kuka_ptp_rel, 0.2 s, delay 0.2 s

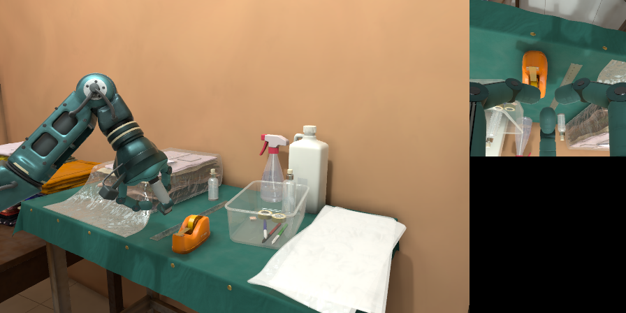R joints 23 0 135 -28 -108 -102, 389 -149 109, 43 7 -90, 27 94 20, 19, tips 0 -18 137, 15 9 136, -16 9 136. Torso joints 628. Camera -76 -643 351, 81 54 -21, 55 -83 0

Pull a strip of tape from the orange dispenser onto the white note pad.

PTP_REL {A1 1.14, A2 -1.98, A3 -5.35, A4 0.89, A5 6.53, A6 2.52}
GRIP(19.7)
